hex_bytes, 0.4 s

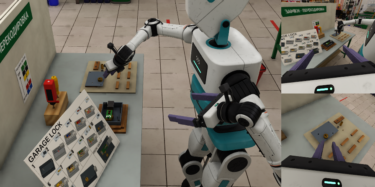R -177 959 1484, -40 78 48, 77 -1 64, 34. L 155 724 903, -64 41 65, 67 -13 74, 128. Base. Camera 1043, 0 59 81, 100 0 0

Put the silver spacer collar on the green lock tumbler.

AE49C4AB45BF82BAE6BBF800800800800800800000800800800
